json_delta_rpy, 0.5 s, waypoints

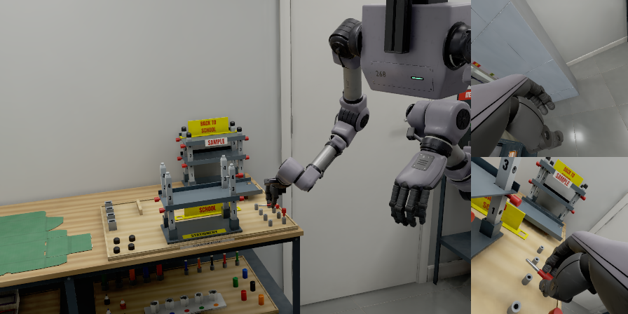R 127 -504 927, 0 -18 -98, -41 -90 16, 11, tips 15 34 124, 22 59 125, 5 59 126, -12 42 56, -28 40 51. L 480 310 1250, 0 0 -100, -100 0 0, 38, tips 15 -21 124, 23 -73 125, 5 -73 125, -13 -74 122, -34 -74 109. Base. Camera 1428 912 1738, -59 -74 -31, -77 63 -4

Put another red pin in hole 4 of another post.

{"right": {"position": {"x": 26.6, "y": -58.4, "z": 87.2}, "rotation": {"roll": -8.4, "pitch": 0.6, "yaw": 6.8}, "grip": 0.00, "thumb": {"thumb_x": 0.8, "thumb_y": 13.1, "thumb_z": -4.5}, "index": {"index_x": 0.0, "index_y": -4.9, "index_z": -1.7}, "middle": {"middle_x": 0.0, "middle_y": -8.4, "middle_z": -3.5}, "ring": {"ring_x": 0.1, "ring_y": -0.1, "ring_z": 0.0}, "little": {"little_x": 0.1, "little_y": 0.4, "little_z": -0.4}}, "left": {"position": {"x": -0.1, "y": -0.1, "z": -0.1}, "rotation": {"roll": -0.2, "pitch": 0.0, "yaw": 0.0}, "thumb": {"thumb_x": 0.0, "thumb_y": 0.6, "thumb_z": 0.2}, "index": {"index_x": 0.0, "index_y": 0.1, "index_z": 0.2}, "middle": {"middle_x": 0.0, "middle_y": -0.6, "middle_z": 0.1}, "ring": {"ring_x": -0.4, "ring_y": -0.3, "ring_z": 0.0}, "little": {"little_x": 0.0, "little_y": 0.2, "little_z": 0.0}}, "base": {"forward": 0.3, "left": -0.3, "turn_left": 0.0}}
